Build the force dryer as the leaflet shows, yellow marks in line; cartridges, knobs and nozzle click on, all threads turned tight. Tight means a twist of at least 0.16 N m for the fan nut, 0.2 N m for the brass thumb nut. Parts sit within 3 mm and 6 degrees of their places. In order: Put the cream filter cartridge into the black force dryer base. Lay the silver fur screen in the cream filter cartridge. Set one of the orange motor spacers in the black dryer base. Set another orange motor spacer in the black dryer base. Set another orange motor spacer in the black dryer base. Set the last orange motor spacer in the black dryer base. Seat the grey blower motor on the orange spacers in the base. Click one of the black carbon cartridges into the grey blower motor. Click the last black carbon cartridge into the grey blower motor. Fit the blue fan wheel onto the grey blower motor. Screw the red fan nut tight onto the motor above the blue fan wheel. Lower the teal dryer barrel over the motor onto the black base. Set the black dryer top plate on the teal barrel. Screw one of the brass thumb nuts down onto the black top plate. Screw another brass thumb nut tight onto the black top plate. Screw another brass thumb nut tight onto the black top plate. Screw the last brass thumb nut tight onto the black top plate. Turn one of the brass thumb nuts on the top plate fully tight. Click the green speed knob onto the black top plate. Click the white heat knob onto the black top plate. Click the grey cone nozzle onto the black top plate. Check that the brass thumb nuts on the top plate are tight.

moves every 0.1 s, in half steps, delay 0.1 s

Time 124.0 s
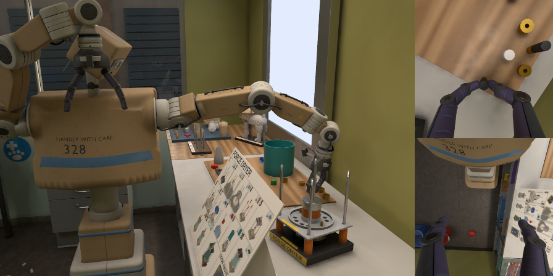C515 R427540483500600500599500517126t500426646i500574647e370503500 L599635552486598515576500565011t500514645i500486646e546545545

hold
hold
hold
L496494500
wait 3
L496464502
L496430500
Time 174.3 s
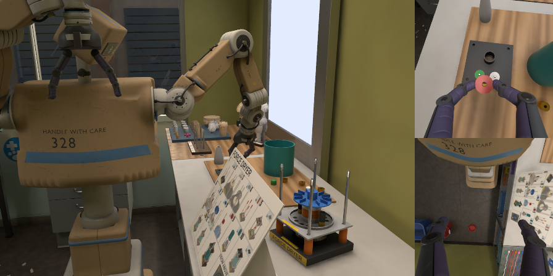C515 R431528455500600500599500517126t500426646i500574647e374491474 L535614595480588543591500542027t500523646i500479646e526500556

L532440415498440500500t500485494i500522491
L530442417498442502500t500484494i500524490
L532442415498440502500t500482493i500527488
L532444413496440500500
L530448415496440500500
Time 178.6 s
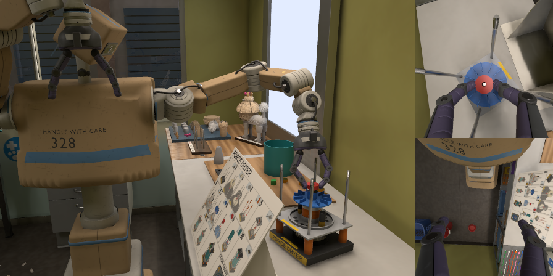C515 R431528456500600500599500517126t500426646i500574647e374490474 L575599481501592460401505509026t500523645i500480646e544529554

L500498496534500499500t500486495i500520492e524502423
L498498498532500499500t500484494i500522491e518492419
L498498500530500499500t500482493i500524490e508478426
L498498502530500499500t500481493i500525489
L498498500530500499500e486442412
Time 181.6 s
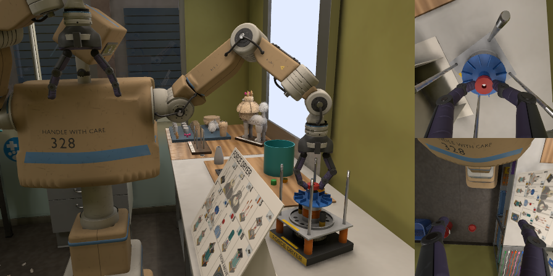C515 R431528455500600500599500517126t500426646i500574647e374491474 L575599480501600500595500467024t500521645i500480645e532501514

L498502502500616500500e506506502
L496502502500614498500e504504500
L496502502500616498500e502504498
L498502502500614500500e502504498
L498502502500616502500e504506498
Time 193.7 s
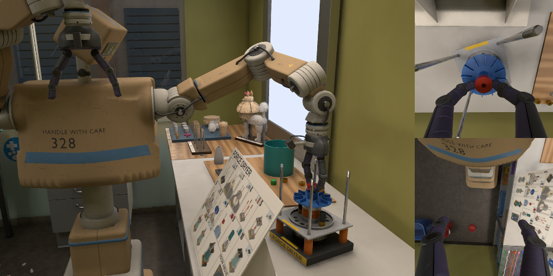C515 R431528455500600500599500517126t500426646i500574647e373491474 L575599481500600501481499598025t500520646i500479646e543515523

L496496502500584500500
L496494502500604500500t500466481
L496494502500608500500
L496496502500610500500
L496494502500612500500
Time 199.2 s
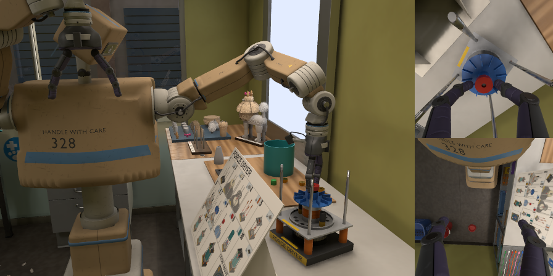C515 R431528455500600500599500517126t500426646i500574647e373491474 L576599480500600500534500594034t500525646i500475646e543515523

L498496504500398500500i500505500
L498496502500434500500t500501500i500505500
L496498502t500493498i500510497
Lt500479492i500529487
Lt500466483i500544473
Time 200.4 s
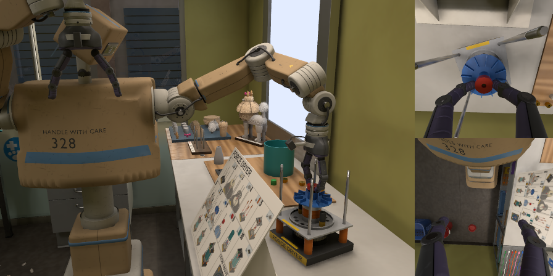C515 R431528455500600500599500517126t500426646i500574647e373490474 L576599481500600500477500597026t500522645i500479646e543515523

L496496502500586498500
L496496502500608500500e488478486
L496496502500610500500t500479492i500530487
L496494504502610500500t500476490i500534484
L496494504502610500500t500473487i500539479
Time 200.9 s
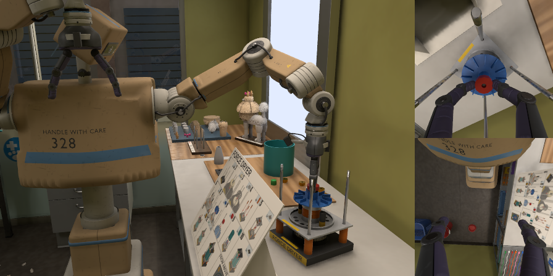C515 R431528455500600500599500517126t500426646i500574647e373490474 L575599480501600500552500585026t500522645i500479646e540510522

L496496502500608500500t500470485i500543475
L496496502500608500500t500467482i500546470
L496494504500610500500t500465481i500548469
L496494504500608500500
L496494504500608500500
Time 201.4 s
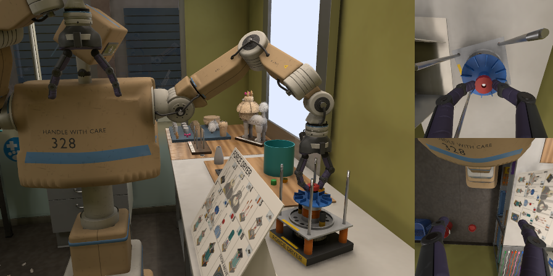C515 R431528455500600500599500517126t500426646i500574647e373490474 L575599480500600500600500504025t500521645i500479646e537505519

L496494504500608498500
L496494504500610498500
L498494504500608500500
L498494504502608500500
L498494502500606498500
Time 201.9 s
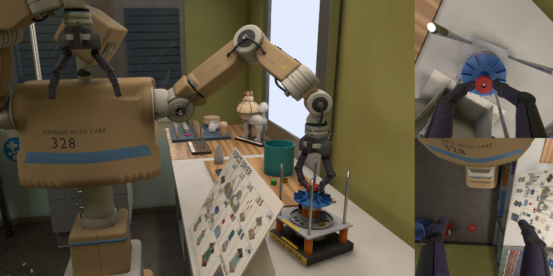C515 R431528455500600500599500517126t500426646i500574647e373490474 L575599481500600500559500419025t500521645i500480646e533501515

L498496502500608498500e498500492
L498494504500608500500e504506498
L498494502500608500500e504506498
L498496502500608500500e502504494
L498494502500610500500e502504496
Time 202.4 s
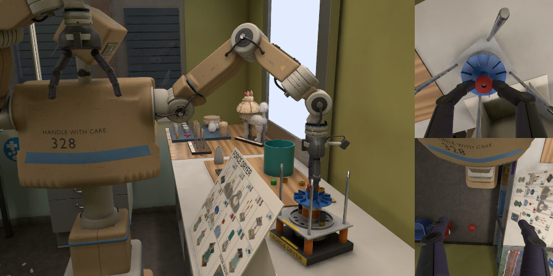C515 R431528456500600500599500517126t500426646i500574647e373490474 L575599481500600500466500406025t500521645i500479646e532501515

L498494502500608500500
L498496502500606498500
L496494502500610498500t500473487i500538479
L496494502500608500500t500490497i500515495
L498496502502600500500t500501500i500499500
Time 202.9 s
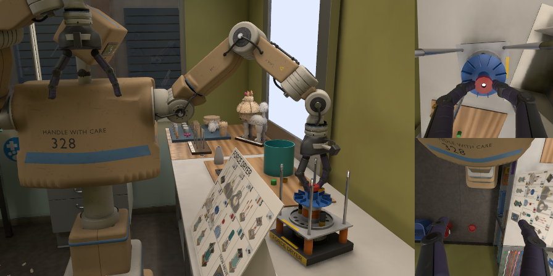C515 R431528455500600500599500517126t500426646i500574647e373491474 L575599481501600500403501476025t500521645i500479646e530499511

L496496502500566500500t500503500i500497500
L496496502500524500500t500505500i500496500
Lt500507500i500494500
L498496502t500505500i500494500
Li500496500
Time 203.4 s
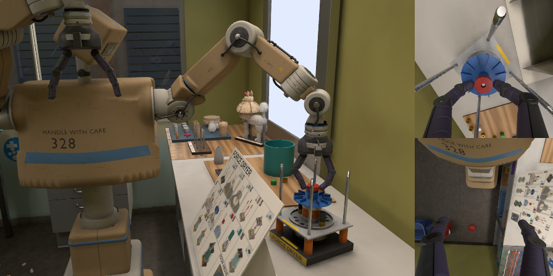C515 R431528456500600500599500517126t500426646i500574647e373491474 L575599481501600500401501515038t500528646i500473646e528499509

L498496502500492500500i500499500
L498496502500456500500
L498496502498416500500
L498496502498392500500
L496496502500390500500
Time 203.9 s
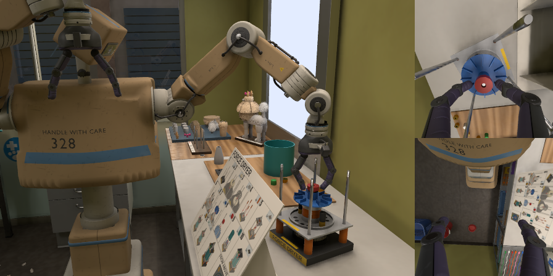C515 R431528455500600500599500517126t500426646i500574647e373491474 L575599481500600500403500475042t500529645i500471646e530500512

L496496500500390500500
L496498500500392500500
L498498502500392498500
L498496502500390498500e523522517
L498496502498390500500
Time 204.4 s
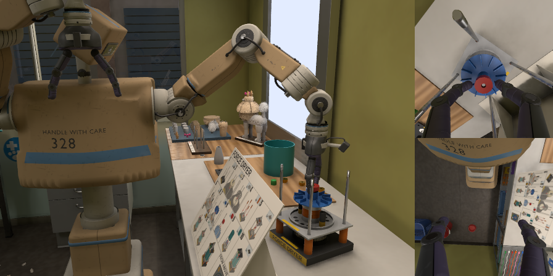C515 R431528455500600500599500517126t500426646i500574647e373491474 L575599481501600500469500405041t500529645i500471646e535503517

L498496502498392500500
L496496502500392500500
L496496502500390500500
L496496502500390500500
L498498502500392500500
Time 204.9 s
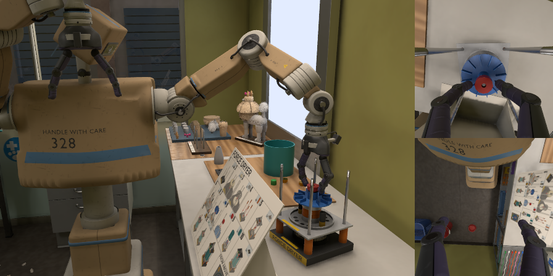C515 R431528455500600500599500517126t500426646i500574647e373490474 L575599481501600500562499422041t500529645i500471646e539508521

L496498502500390500500
L498496502500390500500
L498496502500392500500
L496498502500390500500
L496496502500388500500
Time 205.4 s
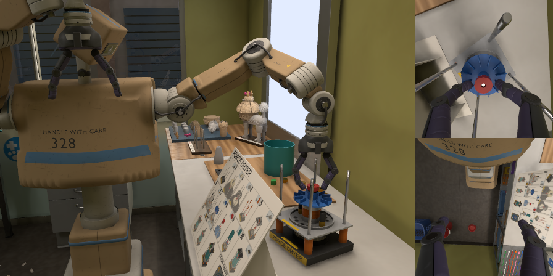C515 R431528455500600500599500517126t500426646i500574647e373490474 L575599481501600500600499510041t500529645i500471646e542513523

L496496502500392500500e504508496
L496498502500390500500e500500494
L498496504500388500500
L498496502498390500500e500500494
L498498502500392500500
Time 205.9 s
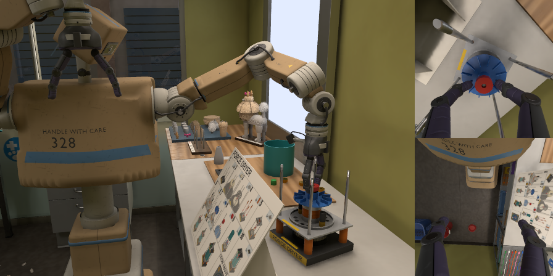C515 R431528455500600500599500517126t500426646i500574647e373490474 L575599481500600501546499589041t500529645i500471646e543514523

L496496504500390500500e498500494
L496496504500390500500t500496500i500505500e500502498
L496496502498390498500e498496496
L496496502498396498500
L496496502500434500500t500496500i500505500
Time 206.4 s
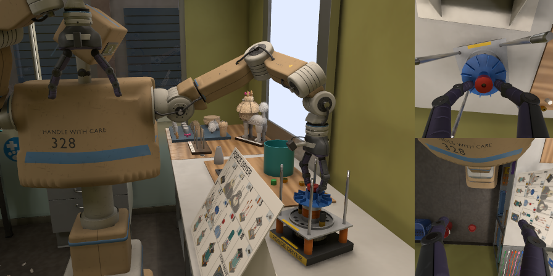C515 R431528456500600500599500517126t500426646i500574647e373490474 L575599481501600500452500588034t500526645i500475646e543514523

L498496502500472500500i500504500
Lt500496500i500505500
Lt500495499i500509498
L496498502500508500500t500481493i500528488
L496498502500544500500t500469484i500544473
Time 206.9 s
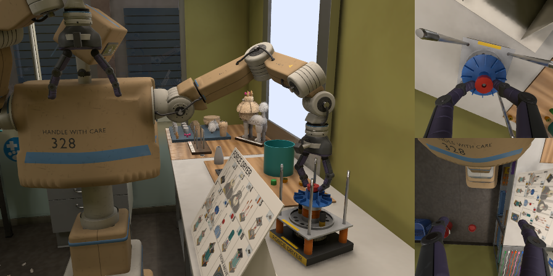C515 R431528455500600500599500517126t500426646i500574647e373490474 L575599481500600500435500576028t500523646i500478647e543515523

L496496502500582500500t500466481i500547468
L496496502500602500500t500465481i500548468
L496496502500604500500t500466482i500547469
L498494502500606500500
L498494502500608500500e485478482
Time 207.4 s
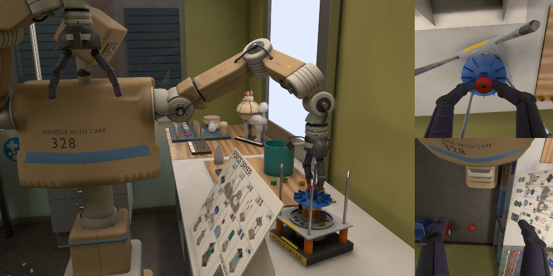C515 R431528456500600500599500517126t500426646i500574647e373490474 L575600481500600500506500600025t500521645i500480646e541511522

L498496502500608500500
L496496502500608500500
L496494502500606498500
L496494502502604498500
L496496502502606500500
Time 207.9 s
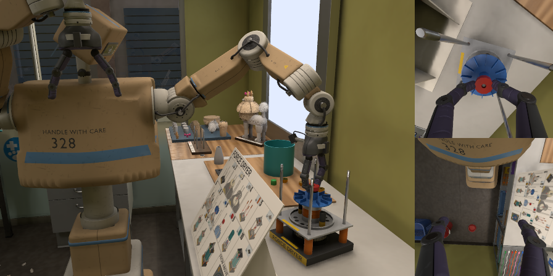C515 R431528455500600500599500517126t500426646i500574647e373490474 L575600481501600500586499552025t500521645i500480646e537505519

L498496502500606500500
L498494502500606500500
L496494502500608500500
L496496502500608498500
L496496502500606498500
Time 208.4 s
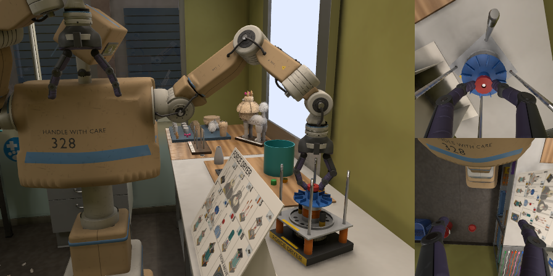C515 R431528455500600500599500517126t500426646i500574647e373490474 L575600481500600500591500459025t500521645i500480646e533502515

L496494502500604500500e498500490
L498494502500606500500e502504496
L498496502500606500500e504504498
L496496502500606500500e504504498
L498496502500606500500e504506498
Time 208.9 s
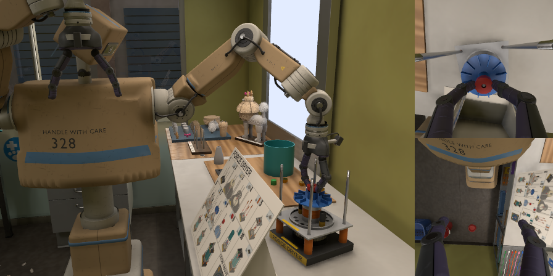C515 R431528456500600500599500517126t500426646i500574647e373490474 L575600481500600500520500402025t500521645i500480646e533501514

L498494502500600500500
L496494502500564498500
L496496502500526498500
hold
hold
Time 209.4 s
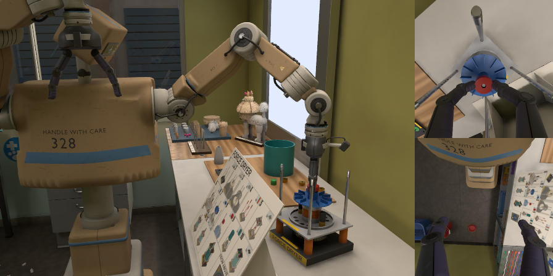C515 R431528455500600500599500517126t500426646i500574647e373490474 L575600481501600500463500407024t500521645i500480646e532500513

L498494502500524500500e508508504
L498494502500548500500
L498496502500558500500e504506496
L496494502500556500500e504506498
L498494502500536500500
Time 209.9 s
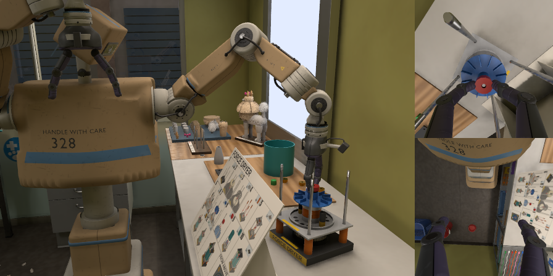C515 R431528455500600500599500517126t500426646i500574647e373490474 L575600481501600500436500423024t500521645i500480646e532501514

hold
L498494502500504500500
hold
L498496502500506500500
L498494502500522500500
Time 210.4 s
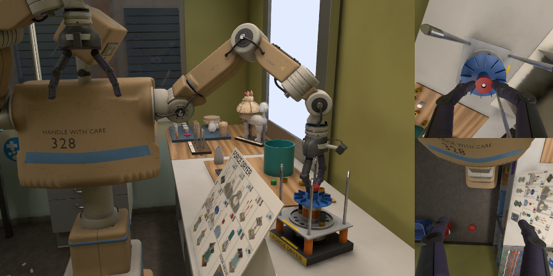C515 R431528455500600500599500517126t500426646i500574647e373490474 L575600481500600500428500431024t500521645i500480646e532501514

L498494504500536500500
L498496504500528500500
hold
hold
L496496504500510498500
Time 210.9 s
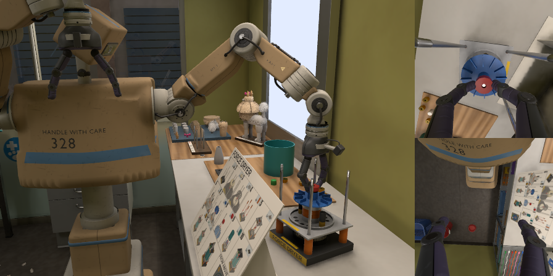C515 R431528455500600500599500517126t500426646i500574647e373490474 L575600481500600500417500443024t500521645i500480646e532501513

L496496502500514498500
L498496502500512500500
hold
hold
L498496504500494500500t500474488i500538480
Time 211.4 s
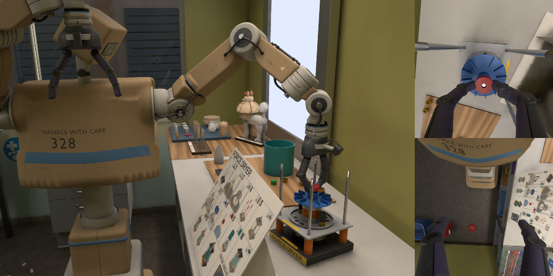C515 R431528455500600500599500517126t500426646i500574647e373491474 L575600481500600500414500448024t500521645i500480646e531500513

L498496504498488500500t500491497i500514495
L498498502498492500500t500501500i500499500
Lt500503500i500497500
Lt500504500i500495500
L496492502t500506500i500493500
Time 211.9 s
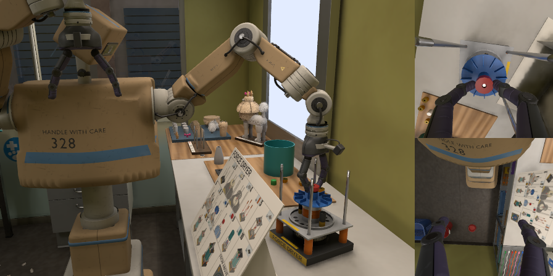C515 R431528456500600500599500517126t500426646i500574647e374491474 L576600481500600499418500443030t500524645i500478646e532501513

L496462502t500506501e496494508
L496430506500498498500t500503501i500496501e491484518
L499408520500492498500e485476528
L505400540500482498500e483474534
L512422568498466498500e489482552
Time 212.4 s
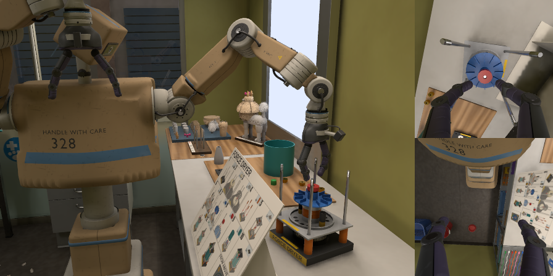C515 R431528455500600500599500517126t500426646i500574647e373490474 L576585483501600499420501440042t500529646i500471647e528495521

L517454594496452496500e500496572
L519484610496446496500e506508582
L519502615496444496500
L519512614498444494500
L519514611500444492500
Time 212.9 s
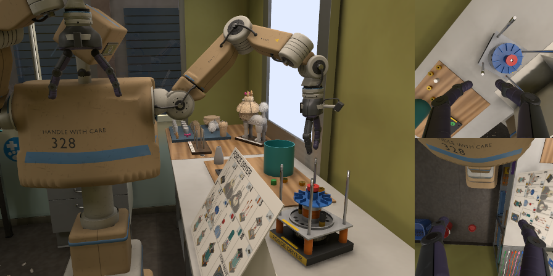C515 R431528456500600500599500517126t500426646i500574647e373490474 L581578508506600496453499412042t500529646i500471647e528496543

L519512611500444492500
L519512615500442492500
L517514616502440492500
L513514616502440492500
L509512614502442492500
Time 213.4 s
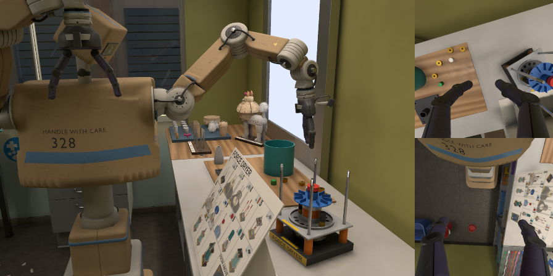C515 R431528456500600500599500517126t500426646i500574647e373491474 L587583538513599500504499400042t500529646i500471647e525500559

L507512614504442492500
L503512614504440492500
L501512614504438492500
L497514614506438494500
L493514612506440494500
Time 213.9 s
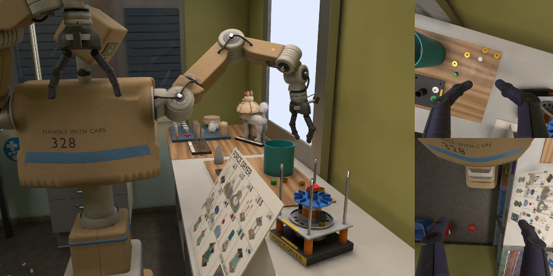C515 R431528456500600500599500517126t500426646i500574647e373491474 L589587568517598510555499417042t500529646i500471647e523505568

L489514612508438494500
L485514614508436494500
L483514611508438496500e518536511
L483514609508440496500e526538503
L483514611508438498500
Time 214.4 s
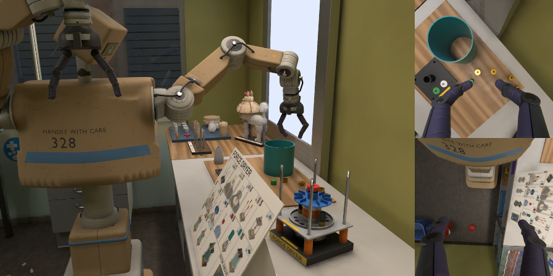C515 R431528456500600500599500517126t500426646i500574647e374491473 L586592597511596524591499459042t500529646i500471647e525512572

L483514611510440498500
L485514596508446500500
L486514578508456500500
L490512566508462500500
L493524548506472500500e528564489
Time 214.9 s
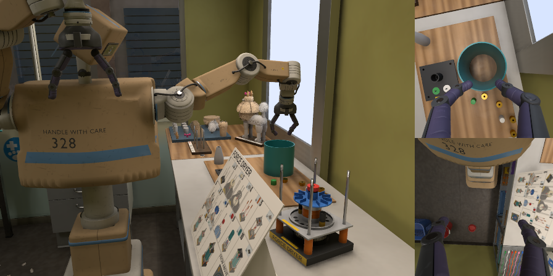C515 R431528456500600500599500517126t500426646i500574647e373491473 L582596623498595532600500507042t500529646i500471647e537530567

L497536528504484500500e512544500
L494530514e504528504
hold
hold
hold
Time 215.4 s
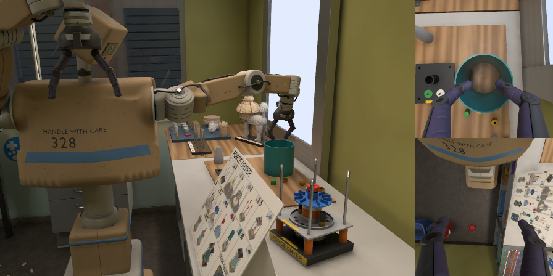C515 R431528456500600500599500517126t500426646i500574647e373491473 L582602629494594533598500518042t500529646i500471647e539535567

hold
L494498500
Lt500503501i500497501
Lt500520502i500480502
Lt500546497i500453497
Lt500560486i500439486
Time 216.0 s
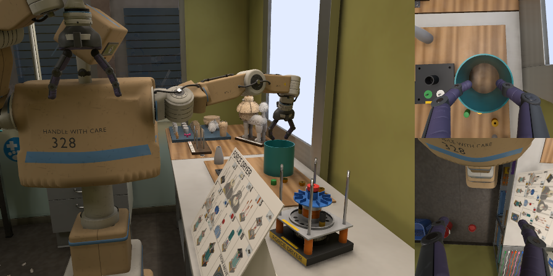C515 R431528456500600500599500517126t500426646i500574647e373491473 L581602629494594534598500518062t500540648i500462649e539535567

Lt500551480i500444479
Lt500530483
Lt500513490
hold
Lt500506494
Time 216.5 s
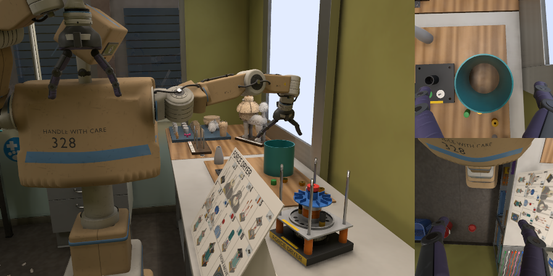C515 R431528456500600500599500517126t500426646i500574647e373491473 L581602629494594534598500518126t500599630i500399629e539535567

L496504498t500483512i500509505
L496524498500498500500t500488509i500513508
L496542498t500489509i500513508
L496548498t500495504i500512508e500518504
L496540496i500511508e496494504
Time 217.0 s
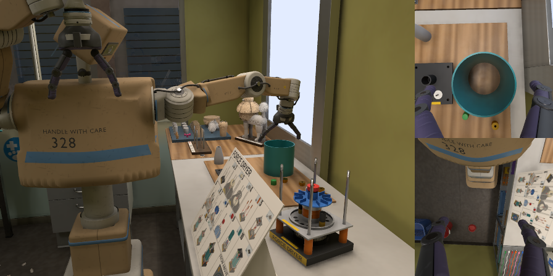C515 R431528456500600500599500517126t500426646i500574647e373491473 L582609629494594534598500518126t500589637i500410636e539538568

L494522496500500500500t500494504i500505504e496488502
Lt500494503i500505503
Lt500494503i500507503
Lt500499500i500503501
Lt500498502i500504503
